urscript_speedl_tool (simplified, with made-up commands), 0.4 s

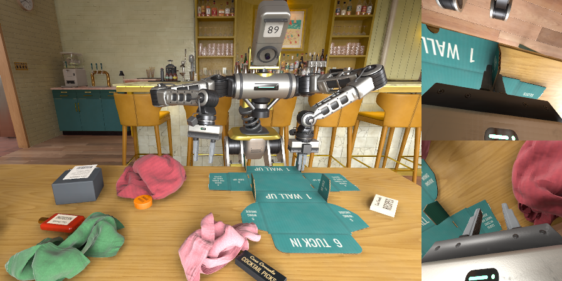R -27 286 745, -7 99 -15, -96 -3 29, 44. L 380 381 887, 0 100 0, 100 0 -2, 2. Base. Camera 402, 0 28 96, 100 0 0

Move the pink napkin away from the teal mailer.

right: speedl(in_tool([0.159, -0.171, 0.038, 0.02, 0.39, 0.13]), a=5)
right: rq_move(129)
left: speedl(in_tool([0.000, 0.000, 0.000, 0.00, 0.00, 0.00]), a=5)
left: rq_move(254)
set_base([0.000, 0.000, 0.000])
